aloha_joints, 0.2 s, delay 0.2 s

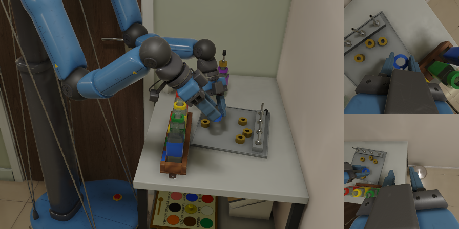R joints 14 16 113 25 -93 -30, 608 -247 291, 60 29 -74, 44 -90 0, 42. L joints -20 16 87 8 -78 -20, 578 2 119, 33 -27 -90, -64 -77 0, 40. Torso joints 825. Base. Camera 771 -1067 807, -27 80 -54, 94 33 2
[-0.348, 0.271, 1.514, 0.144, -1.367, -0.344, 0.43, 0.240, 0.274, 1.964, 0.442, -1.628, -0.527, 0.45, 0.825, 0.000, 0.000, 0.000]

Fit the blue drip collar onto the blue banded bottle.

[-0.549, 0.294, 1.648, 0.055, -1.506, -0.127, 0.33, 0.240, 0.274, 1.965, 0.443, -1.629, -0.527, 0.45, 0.825, 0.000, 0.000, 0.000]
